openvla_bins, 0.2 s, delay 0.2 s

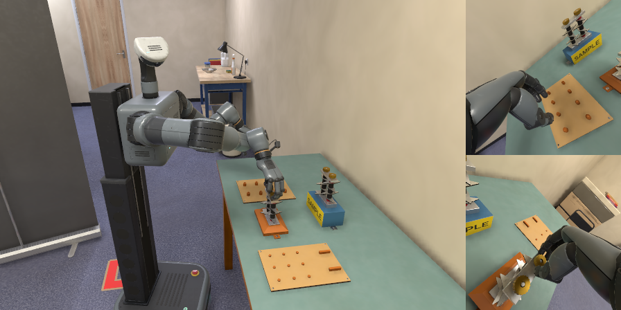R 156 146 1140, 0 91 40, 41 37 -83, 23, tips 17 25 124, 25 66 124, 6 64 124, -13 42 56. L 82 -13 1390, 0 92 40, -99 6 -15, 35, tips 17 -21 124, 26 -72 124, 6 -73 124, -13 -40 67. Base. Camera 754, 0 -91 -40

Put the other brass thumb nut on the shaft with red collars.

130 128 128 128 75 104 83 128 125 128 128 131 128 128 130 128 128 128 128 128 128 128 128 128 128 94 128 128 128 128 128 128 128 128 128 128 128 128 128 128 128
